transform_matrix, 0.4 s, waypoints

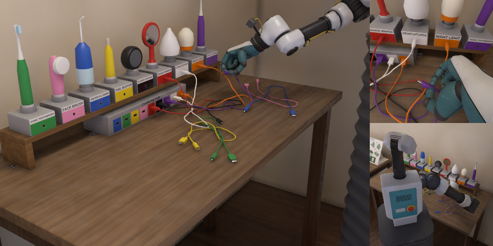R 396 -488 97, 46 23 -86, 44 -90 0, 0, tips 18 36 106, 19 55 108, 7 45 62, -10 43 56, -22 42 50. Base. Camera 912 932 533, -23 -90 -38, -97 25 -1
matrix: 0.771 0.438 0.463 0.396 0.373 -0.899 0.228 -0.488 0.516 -0.003 -0.857 0.097; gripper: 0.000; thumb: 0.018 0.036 0.106; index: 0.019 0.055 0.108; middle: 0.007 0.045 0.062; ring: -0.010 0.043 0.056; little: -0.022 0.042 0.050
base: 0.000 0.000 0.000

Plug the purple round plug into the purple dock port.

matrix: 0.855 -0.018 0.518 0.369 -0.018 -1.000 -0.006 -0.534 0.518 -0.004 -0.855 0.105; thumb: 0.021 0.056 0.092; index: 0.023 0.035 0.094; middle: 0.006 0.045 0.062; little: -0.022 0.042 0.051
